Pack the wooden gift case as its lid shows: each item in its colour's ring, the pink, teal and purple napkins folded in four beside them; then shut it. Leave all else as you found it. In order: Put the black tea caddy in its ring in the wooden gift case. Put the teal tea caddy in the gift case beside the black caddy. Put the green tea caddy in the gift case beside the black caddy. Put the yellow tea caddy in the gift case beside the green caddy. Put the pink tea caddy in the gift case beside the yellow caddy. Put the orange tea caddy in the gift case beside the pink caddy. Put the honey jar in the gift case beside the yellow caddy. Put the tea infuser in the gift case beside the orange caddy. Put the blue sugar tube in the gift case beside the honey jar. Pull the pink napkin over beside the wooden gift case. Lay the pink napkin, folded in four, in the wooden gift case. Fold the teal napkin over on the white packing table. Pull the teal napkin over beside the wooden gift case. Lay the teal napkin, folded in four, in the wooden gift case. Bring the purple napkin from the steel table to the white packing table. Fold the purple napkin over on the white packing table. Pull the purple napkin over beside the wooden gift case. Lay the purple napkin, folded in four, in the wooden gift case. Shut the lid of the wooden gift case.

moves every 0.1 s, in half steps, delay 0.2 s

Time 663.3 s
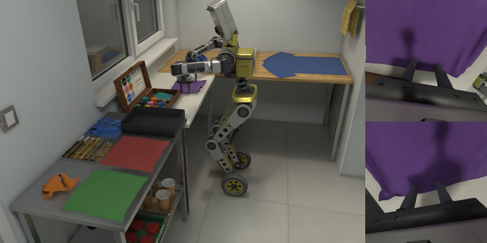C529 R505740863500600499403500526046e560673908 L490740805500600500597500474046e480668736

L500508500
R500504500500500500490 L500508500500500500490
hold
hold
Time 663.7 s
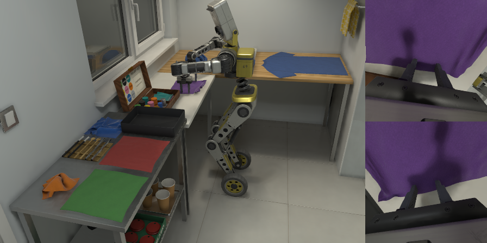C529 R505740863500600500403500526041e560673908 L490740805500600500597500475046e480668736

R500506500 L500506500
hold
R502504500
R500504500500500500490 L500508500500500500490
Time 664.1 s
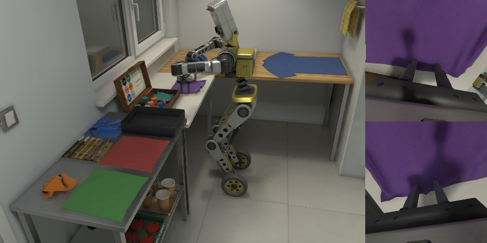C529 R505740863500600500403500526036e560673908 L490740805500600500597500474036e480668736

L500508498500500500490
hold
hold
R502506500500500498490 L500508498500500500490
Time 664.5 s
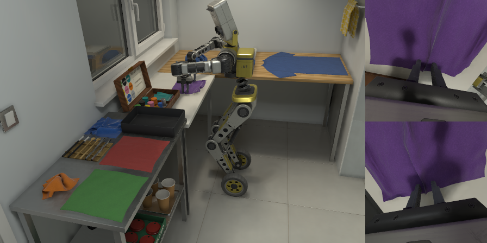C529 R505740863500600500403500526026e560673908 L490740805500600500597500474026e480668736

R502506502500500498490 L500508498500500500490
hold
hold
R500504500500500500493 L500508498500500500493
hold
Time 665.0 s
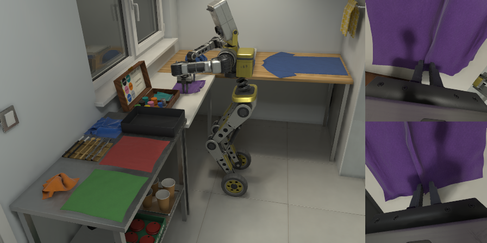C529 R505740863500600500403500526016e560673908 L490740805500600500597500474016e480668736

R500506502
hold
R502506500500500498495 L498508498500500500495
R502506500500500498495
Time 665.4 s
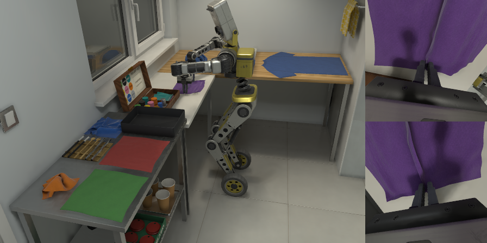C529 R505740863500600500403500526009e560673908 L490740805500600500597500474009e480668736

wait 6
R502506502
hold
hold
hold
hold
L500510498
hold
L498508498
hold
R502508502
hold
R502506502
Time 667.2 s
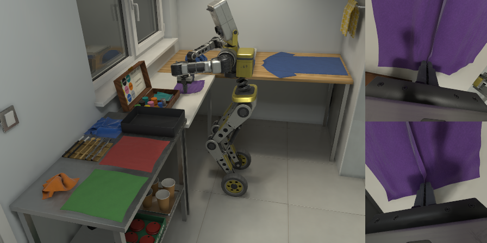C529 R505740863500600500403500526002e560673908 L490740805500600501597500474002e480668736

hold
hold
hold
hold
hold
L500510498
hold
L500508498
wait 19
L500510498
hold
L500508498
hold
R502508502
hold
hold
hold
R502504500 L498506498
R502502500500502500500 L498504498498500498500
R502498500 L498500498
R502494500 L498494498
R502486500 L500486498
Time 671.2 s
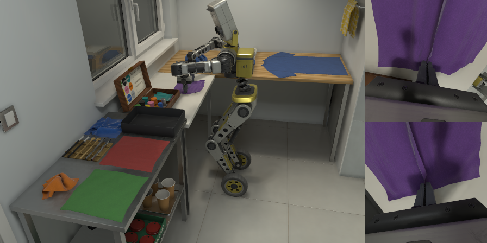C529 R505739863500600500404500527002e560673908 L490740805501600500597499474002e480668736

R506478499 L505478497
R510470498 L509470496
R513462495 L513462495
R517454492 L517454494
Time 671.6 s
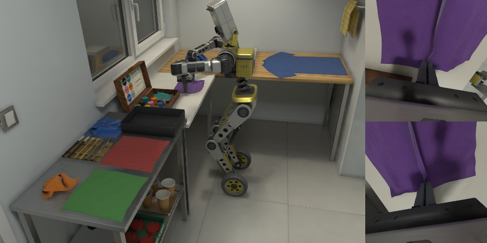C529 R506735863500600500404500527002e561671909 L491735805500600500597500474002e480666735

R519448492 L521448491
R521444491 L521444491
R522442489 L523442491
R524442489 L523442491e503460495
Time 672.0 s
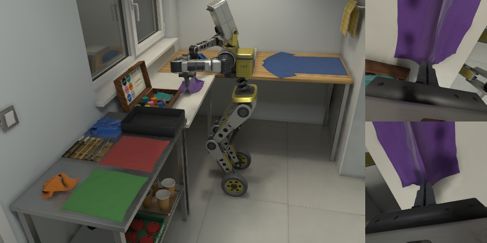C529 R511723861499600500404500527002e564667910 L495723803500600500597500474002e480660733

R523444491e507476503 L523442491e503462497
R521446491 L523446491
R521450491 L521450491
R519458492 L517458494
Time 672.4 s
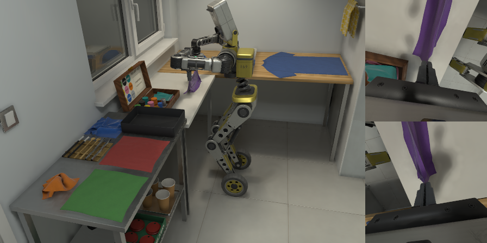C529 R516710859499600500404499527002e565662911 L500711801500600500597500474002e480653732

R515464495 L516464497
R509474496 L511476495
R505486497 L505484497
R502494498 L502492500
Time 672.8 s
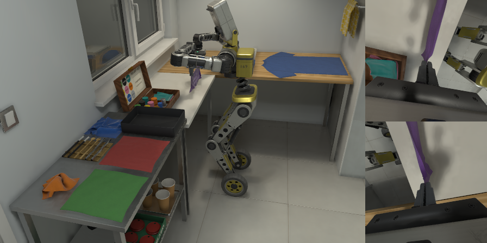C529 R519702857500600500404500527002e566660911 L503703800500600500597500474002e481649731

hold
hold
R500500500
hold
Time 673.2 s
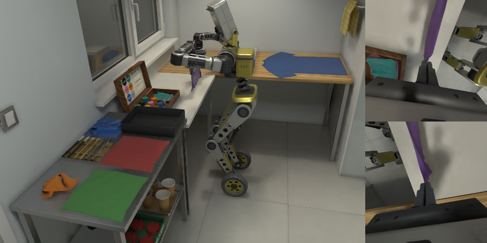C529 R519701857500600500404500527002e566660911 L504701800500600500597500474002e481648731

hold
hold
hold
hold
